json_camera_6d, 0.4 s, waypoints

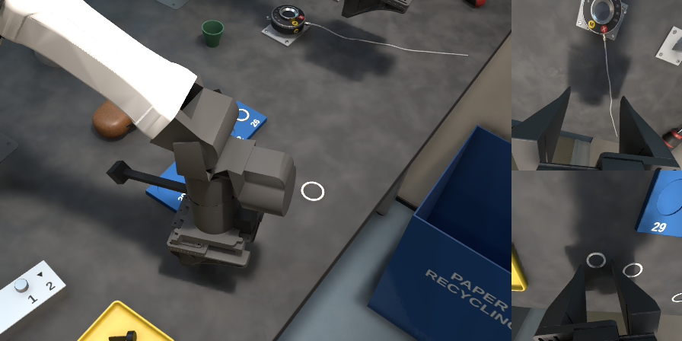R -87 103 832, 4 63 77, 27 -75 60, 41. L 169 -290 1047, -12 59 80, 48 -67 57, 75. Camera 747, 8 -61 -79
{"right": {"position": [-0.087, 0.103, 0.832], "rotation": [-0.963, -0.182, 0.197, 0.266, -0.752, 0.603], "gripper": 0.041}, "left": {"position": [0.169, -0.290, 1.047], "rotation": [-0.867, -0.456, 0.202, 0.483, -0.667, 0.567], "gripper": 0.075}}

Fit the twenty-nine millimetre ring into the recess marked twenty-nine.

{"right": {"position": [-0.088, 0.109, 0.836], "rotation": [-0.963, -0.181, 0.201, 0.268, -0.748, 0.607], "gripper": 0.041}, "left": {"position": [0.169, -0.290, 1.047], "rotation": [-0.867, -0.456, 0.202, 0.483, -0.667, 0.567], "gripper": 0.075}}
